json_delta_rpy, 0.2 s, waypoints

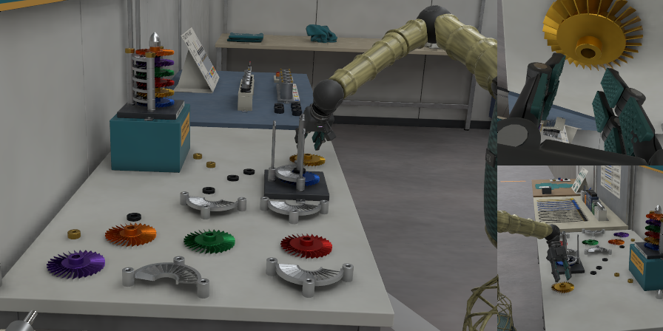R 582 -558 64, 20 -61 -76, 95 31 -1, 45. Base. Camera 637 1351 579, 6 -95 -30, -100 -8 3

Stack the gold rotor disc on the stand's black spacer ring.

{"arm": {"position": {"x": -0.1, "y": -0.7, "z": -14.7}, "rotation": {"roll": 0.0, "pitch": 0.1, "yaw": 0.0}}}
